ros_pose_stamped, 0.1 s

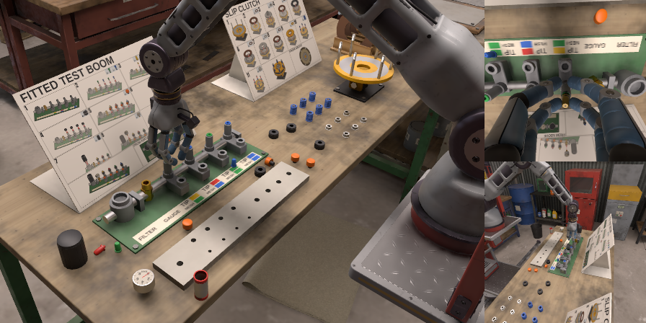R 832 136 914, -1 0 -100, 1 100 0, 7, tips 18 -12 146, 18 11 146, -18 12 147, -18 -12 147. Base. Camera 162 734 1576, 48 -63 -61, -78 -63 3
pose: {position: {x: 0.8320, y: 0.1357, z: 0.9139}, orientation: {x: -0.004, y: -1.000, z: -0.001, w: 0.005}}
gripper: {position: 0.0067}
thumb: {thumb_x: 0.0184, thumb_y: -0.0116, thumb_z: 0.1465}
index: {index_x: 0.0184, index_y: 0.0111, index_z: 0.1463}
middle: {middle_x: -0.0184, middle_y: 0.0121, middle_z: 0.1467}
ring: {ring_x: -0.0184, ring_y: -0.0121, ring_z: 0.1467}
base: {forward: 0.0000, left: 0.0000, turn_left: 0.000}

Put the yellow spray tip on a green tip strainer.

pose: {position: {x: 0.8322, y: 0.1368, z: 0.9094}, orientation: {x: -0.004, y: -1.000, z: -0.001, w: 0.005}}
gripper: {position: 0.0069}
thumb: {thumb_x: 0.0184, thumb_y: -0.0120, thumb_z: 0.1465}
middle: {middle_x: -0.0184, middle_y: 0.0062, middle_z: 0.1447}
ring: {ring_x: -0.0184, ring_y: -0.0062, ring_z: 0.1447}
base: {forward: 0.0000, left: -0.0001, turn_left: 0.000}
